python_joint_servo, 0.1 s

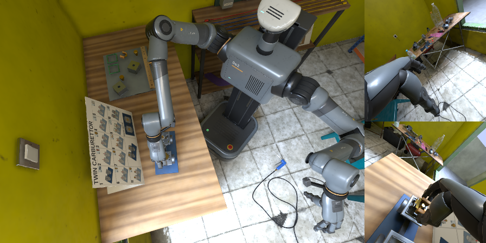R joints 118 54 -126 102 119 -18 4, 630 -83 126, 0 0 -100, 68 73 0, 43, tips 17 16 123, 26 75 125, 6 76 124, -13 42 56. L joints -15 71 34 130 51 -103 65, 423 509 239, 1 0 -100, -64 -77 0, 96, tips 17 13 122, 29 -106 123, 6 -107 125, -18 -107 121. Torso joints 606. Base. Camera 710 148 1064, -27 -28 -92, -66 75 -3
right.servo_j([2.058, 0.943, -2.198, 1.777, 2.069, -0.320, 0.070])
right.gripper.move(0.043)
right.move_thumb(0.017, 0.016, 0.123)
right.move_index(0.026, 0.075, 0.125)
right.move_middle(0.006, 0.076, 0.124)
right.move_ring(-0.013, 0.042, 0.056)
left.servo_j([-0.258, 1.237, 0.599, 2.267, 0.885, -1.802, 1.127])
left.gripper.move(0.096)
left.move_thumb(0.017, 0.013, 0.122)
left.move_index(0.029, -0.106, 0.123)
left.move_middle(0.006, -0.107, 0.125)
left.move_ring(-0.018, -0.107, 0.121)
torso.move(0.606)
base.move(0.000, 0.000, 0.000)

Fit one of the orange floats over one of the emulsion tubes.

right.servo_j([2.053, 0.937, -2.209, 1.780, 2.059, -0.297, 0.078])
right.gripper.move(0.028)
right.move_thumb(0.017, 0.024, 0.123)
right.move_index(0.026, 0.071, 0.124)
right.move_middle(0.006, 0.072, 0.123)
right.move_ring(-0.013, 0.041, 0.057)
